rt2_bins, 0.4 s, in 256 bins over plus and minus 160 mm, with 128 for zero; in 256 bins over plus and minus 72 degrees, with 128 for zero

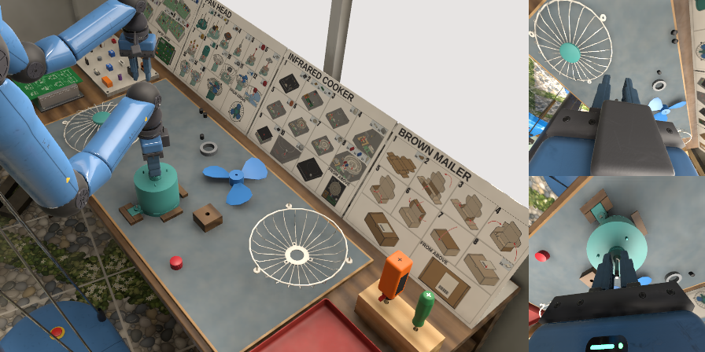R 434 0 137, 0 0 -100, 37 93 0, 16. L 572 289 209, -1 -1 -100, 77 -64 0, 24. Base. Camera -18 -973 1131, 46 55 -70, 78 -62 3

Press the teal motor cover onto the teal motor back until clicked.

0 128 128 121 128 128 128 211 128 128 128 128 128 128 189 128 128 128
